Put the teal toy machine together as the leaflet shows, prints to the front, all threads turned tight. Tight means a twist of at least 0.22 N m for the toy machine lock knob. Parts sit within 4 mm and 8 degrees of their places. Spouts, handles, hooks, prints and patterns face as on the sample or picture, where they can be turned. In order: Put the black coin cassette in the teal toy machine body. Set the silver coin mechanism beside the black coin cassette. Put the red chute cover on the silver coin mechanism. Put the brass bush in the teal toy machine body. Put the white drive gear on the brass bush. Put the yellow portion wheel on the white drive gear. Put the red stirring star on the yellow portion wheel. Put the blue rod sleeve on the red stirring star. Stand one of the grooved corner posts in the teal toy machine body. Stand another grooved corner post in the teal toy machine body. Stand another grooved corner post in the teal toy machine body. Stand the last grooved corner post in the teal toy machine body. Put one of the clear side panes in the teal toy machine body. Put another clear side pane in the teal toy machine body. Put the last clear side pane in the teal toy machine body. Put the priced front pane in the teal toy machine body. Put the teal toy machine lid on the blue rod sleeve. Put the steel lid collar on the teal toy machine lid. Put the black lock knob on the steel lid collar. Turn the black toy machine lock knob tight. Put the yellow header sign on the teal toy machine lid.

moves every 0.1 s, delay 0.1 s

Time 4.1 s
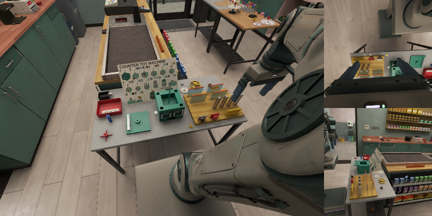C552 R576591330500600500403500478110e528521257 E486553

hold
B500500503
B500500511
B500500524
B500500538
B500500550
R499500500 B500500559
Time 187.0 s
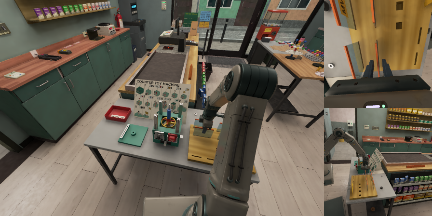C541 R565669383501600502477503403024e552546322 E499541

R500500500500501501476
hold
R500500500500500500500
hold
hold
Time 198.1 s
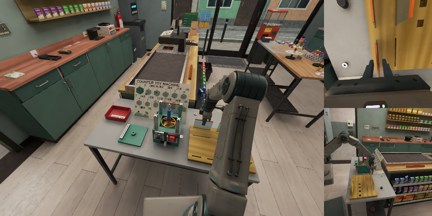C541 R569669400501600503477503403025e556555331 E499541

R500499500500500500476
hold
hold
hold
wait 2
R501493500
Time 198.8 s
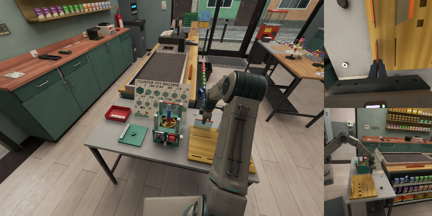C541 R569669400501600503477503403004e556555331 E499541

R500485500
R497473500500503500500
R492466500500507500500
R485458501500512500500
R479455502501517500500
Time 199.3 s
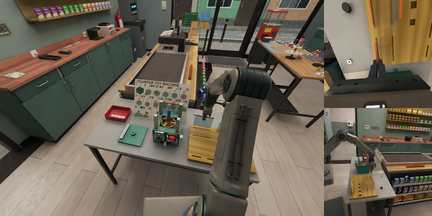C541 R567657400501600503471503404004e554551327 E499541

R475455503501519499500
R475456502500520499500
R476458502500520499500
R477458502501520500500
R476458502501519500500
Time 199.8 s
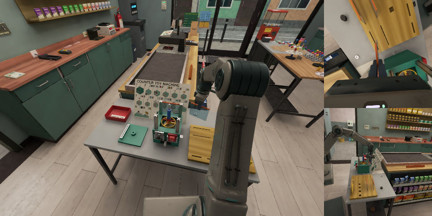C541 R555635401503600503440505420004e543542320 E499541

R475458502500519500500
R475459502500519499500
R475460502500520499500
R474461500500520499500
R472462500500520500500
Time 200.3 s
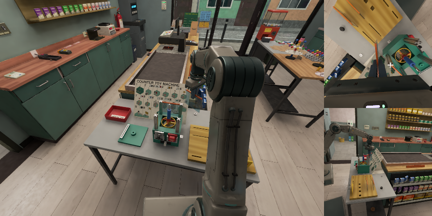C541 R543614402505600503417506445004e535538315 E499541

R467465498500519500500
R463470496500519501500
R459475494500519501500
R456479494500520502500
R454483493500520502500
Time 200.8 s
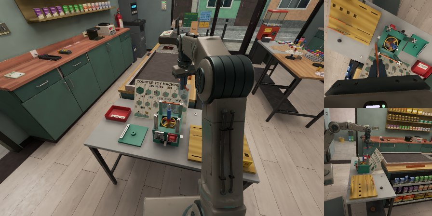C541 R524598401505600502403505476004e528537312 E499541

R454487493500520502500
R454497493500519502500
R456507494500519502500
R461517495500517502500
R468521496500515502500
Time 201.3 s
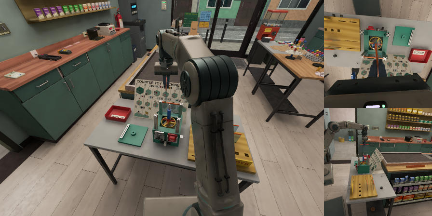C541 R502596398502600501401502510004e520537312 E499541

R477520497500510501500
R486517498500506501500
R494511499
R498506499
R499502499500501500500
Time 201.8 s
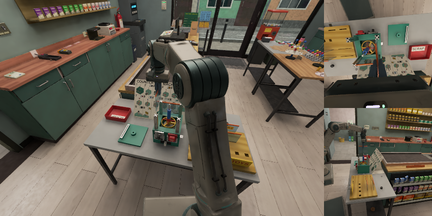C541 R493605397501600501403500523004e516538312 E499541

hold
hold
hold
R501500501
hold
hold
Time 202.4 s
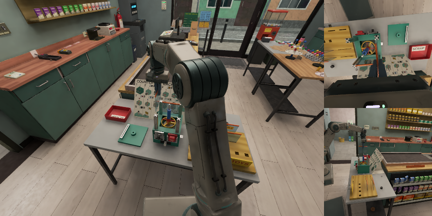C541 R493605397501600501403500524004e516538312 E499541

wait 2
R500502499
R500504499
R500506500
R500506500
R500506500
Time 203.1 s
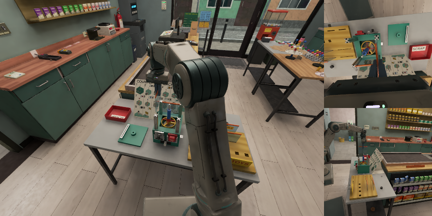C541 R493607397501600501403500524004e516538312 E499541

R500506500
R500506500
R500506500
R501505500
R501505500
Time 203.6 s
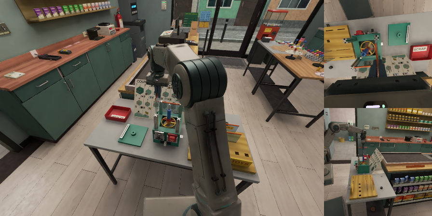C541 R493610397501600501403500524004e515539313 E499541

hold
hold
hold
R500506499
R500513500
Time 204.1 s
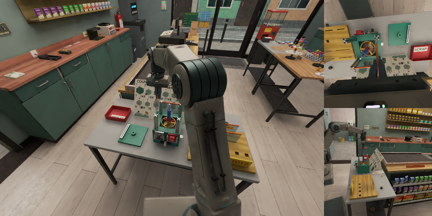C541 R493611397501600501403500524004e515539313 E499541

R500522500
R500528500
R500532499
R500532500
R500532500
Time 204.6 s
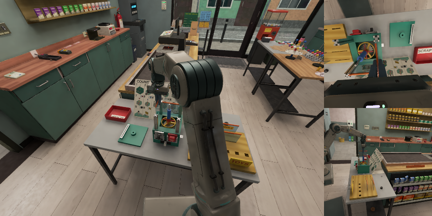C541 R493624397501600501403501524004e515540315 E499541

R500531500
R500525499
R500517500
R500509500
R500505500
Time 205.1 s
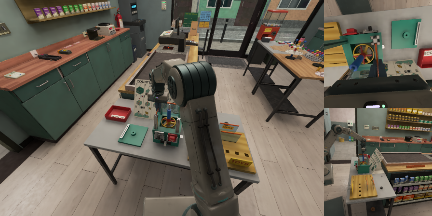C541 R493637397501600501403501524004e513543319 E499541

hold
hold
hold
R500500500500500500517
hold
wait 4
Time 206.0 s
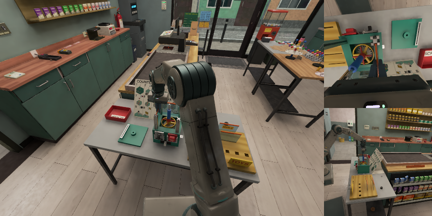C541 R493638397501600501403500524004e513543319 E499541

hold
hold
hold
hold
hold
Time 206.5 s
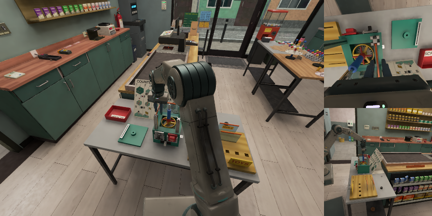C541 R493638397501600501403500524021e513543319 E499541

R500493500
R501485500
R502474501500501500500
R506466501500503500500
R517460503500509500500
R529460504500515500504
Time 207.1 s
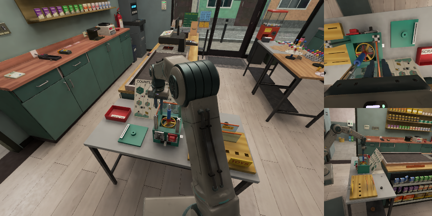C541 R493629397501600501403500525021e514541316 E499541

R542471502500519500500
R548485498500520500500
R552500494500520500500
R553509491500520500500
R553516489500521500500
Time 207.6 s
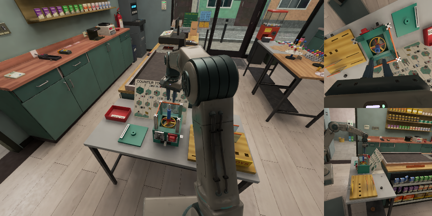C541 R514617397501600501415500553025e521537311 E499541

R553518488500521500500
R552520487500520500500
R552521487500520500500
R552521487500521500500
R552520487500521500500
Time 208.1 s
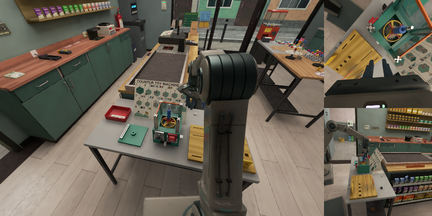C541 R540626390500600501440499580025e528535309 E499541

R552520487500520500500
R553521487501520500500
R552521487501520500500
R552521487500521500500
R552521487500520500500
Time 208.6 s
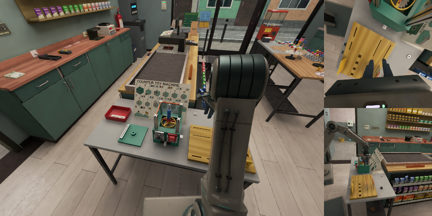C541 R567637383500600502472498596025e535536311 E499541

R552521488500520499500
R553522487501520499500
R550523488500520500500
R544522489500518500500
R535521492500514500500
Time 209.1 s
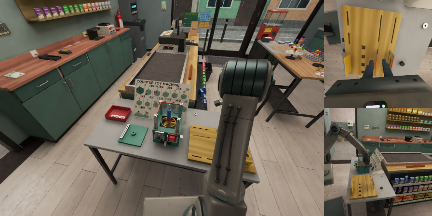C541 R593648376501600502508498600025e545542318 E499541

R523518494501509499500
R515516496501505499500
R507511498500503500500
R502507499
R500502500500500500500
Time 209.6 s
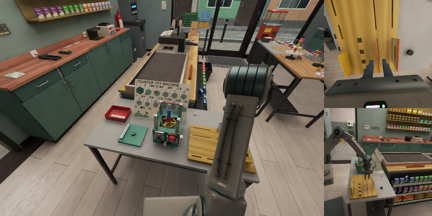C541 R604657373501600502523498597025e551547323 E499541

hold
hold
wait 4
R500506501
R500513501
R500521501
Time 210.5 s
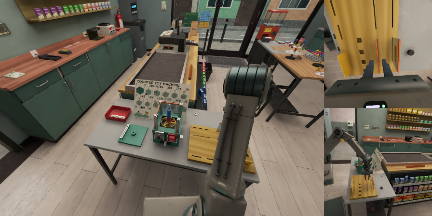C541 R604658373501600502523498597025e552547324 E499541

R499523500
R499520500
R499515500
R500509500
R500505500
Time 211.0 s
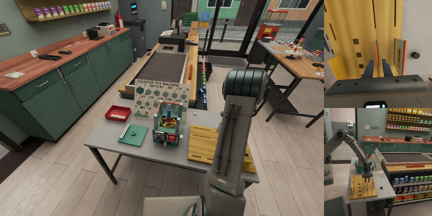C541 R604667374501600502523498597025e554552328 E499541

hold
hold
R500500500500501500476
hold
hold
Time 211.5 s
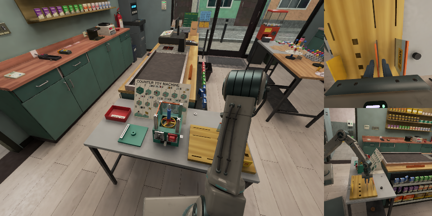C541 R604669374501600502524498597007e554552328 E499541

hold
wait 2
R500493500
R499484499500499500500
R495474500500496500500
R488469501500493500500
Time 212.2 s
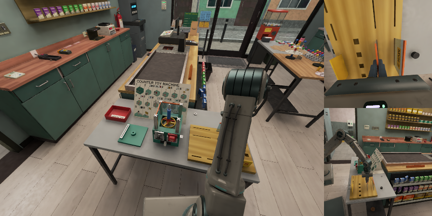C541 R604665373501600502523498597004e553551327 E499541

R478467504500488500500
R470468506500483500500
R466470506500481500500
R466472506500480500500
R466474506499480500500
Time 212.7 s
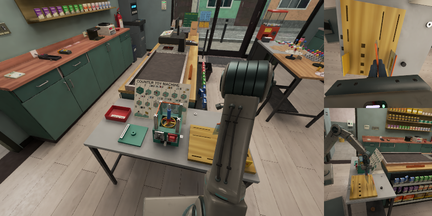C541 R591649376501600502498498600004e546542319 E499541

R466474506499481500500
R466474507499481500500
R467474506500481500500
R466475506500480500500
R466475506500481500500
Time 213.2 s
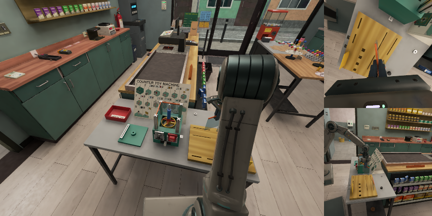C541 R574636379501600501464499593004e539536310 E499541

R466474506500481500500
R467474506499481500500
R467474506499480500500
R466475506500480500500
R466474507500481500500
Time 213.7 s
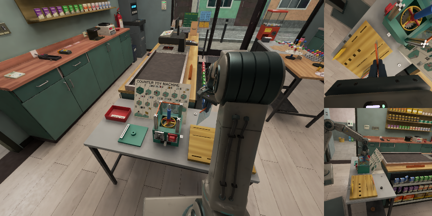C541 R557623382501600501435500576004e534532304 E499541

R466474506500481500500
R467475507500481500500
R466476506500481500500
R466476506499481500500
R465478506499481500500
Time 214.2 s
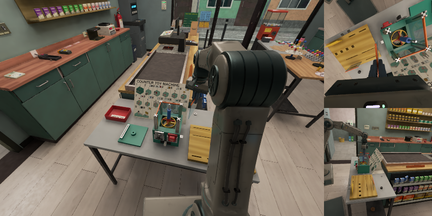C541 R540610386501600501413500550004e531531301 E499541

R469483506500483500500
R472488505500485501500
R479495504500489501500
R485501503500492500500
R492504502
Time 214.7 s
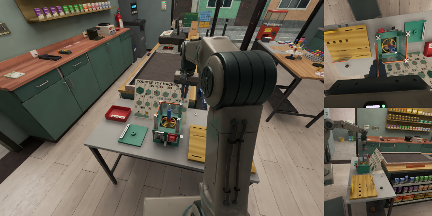C541 R526604389500600500403500526004e528531302 E499541

R496504500
hold
R500501500
hold
hold
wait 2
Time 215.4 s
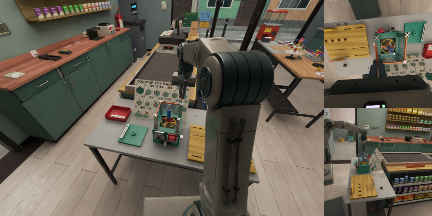C541 R524605389501600501403501524004e527531302 E499541

hold
R500501500
R500503500
R500505500
R500506499
R500506499
R500506500
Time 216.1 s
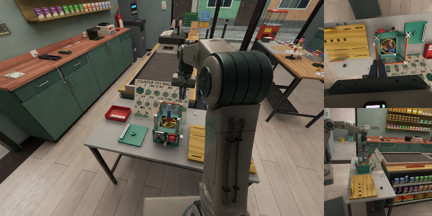C541 R524608389501600501403501524004e527532302 E499541

R500506500
R500506500
R500506500
R500506500
R500504500
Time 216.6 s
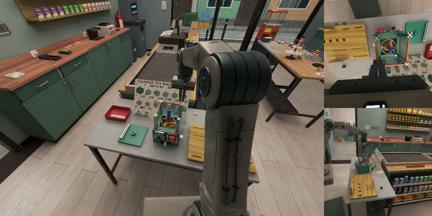C541 R524611389501600501403501524004e527532303 E499541

hold
hold
R500506500
R500514500
R500523500
R500528500
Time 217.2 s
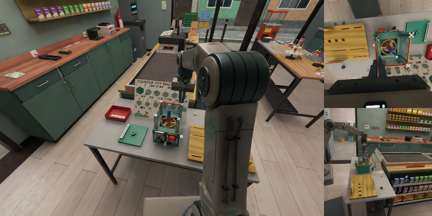C541 R524614389501600501403501524004e527532304 E499541

R500531500
R500532500
R500532500
R500531500
R500525499
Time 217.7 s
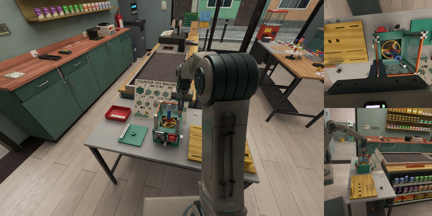C541 R524629389501600501403501524004e526535309 E499541

R500517500
R501509499
R500505500
hold
hold
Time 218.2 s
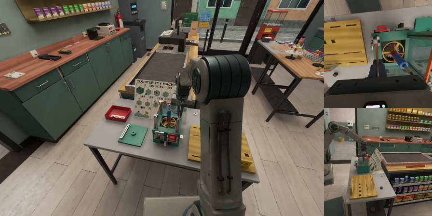C541 R524638389501600501403501524004e526536312 E499541

hold
R500501500500499500517
hold
hold
hold
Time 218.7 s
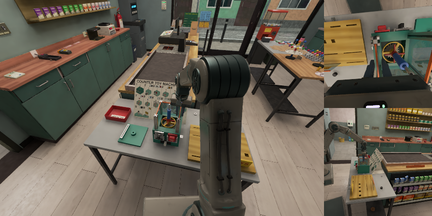C541 R524638389501600500403501523021e526537312 E499541

hold
hold
hold
hold
R500493500
R501485500
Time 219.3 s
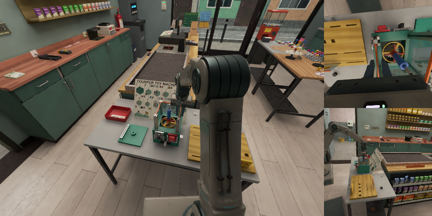C541 R524638389501600500403501523021e526537312 E499541

R503474500501499500500
R508470500500496500500
R519476501500490500500
R531487501500484500504
R538500501500481500500
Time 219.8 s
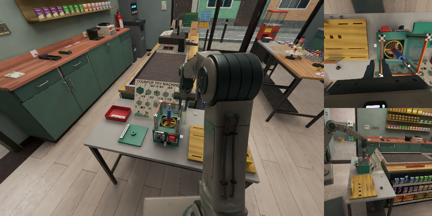C541 R529626389501600501401501514021e528534308 E499541

R538507501500480500500
R537512501500480500500
R537513501500480500500
R538513501500480499500
R537513501500480499500
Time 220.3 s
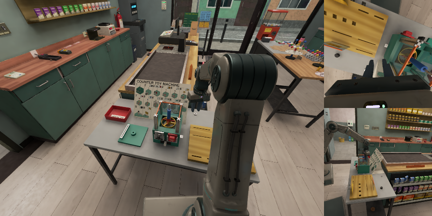C541 R548631389500600501402501479025e536535309 E499541

R537513501500480499500e513506509
R537514501500480500500
R537514501500480500500
R537514501500480500500
R537513502500480499500
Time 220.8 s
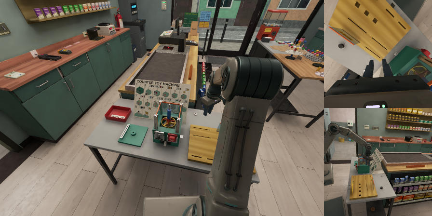C541 R567638390501600501416501446025e544538314 E499541

R537513501500480499500
R537513501501480500500
R537514501501480500500
R537514501500480500500
R536514502500480499500
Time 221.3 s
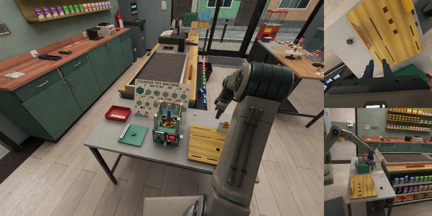C541 R586645390501600502439502420025e555543317 E499541

R537514501500481500500
R536514501501481500500
R532515501501483500500
R527515501501485499500
R519515501500489499500
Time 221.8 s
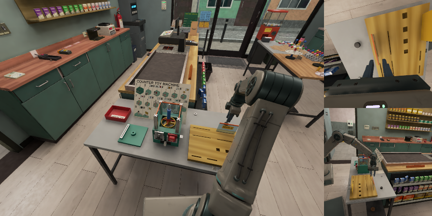C541 R603652390501600502468502405025e567550320 E499541

R513514501500493500500
R507511500500497500500
R503506500
hold
R499501500500500500500
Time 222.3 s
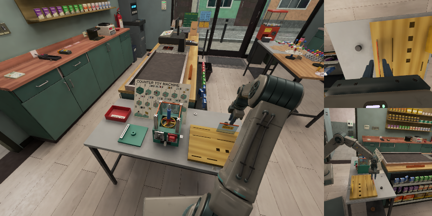C541 R608657390501600502477502403025e572555322 E499541

hold
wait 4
R500506500
R500513500
R500520500
R500522500
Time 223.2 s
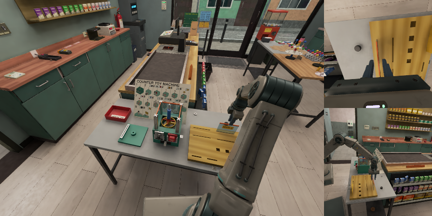C541 R608660390501600502477502403025e573556323 E499541

R499519500
R499514500
R500508500
R500505499
R500502500
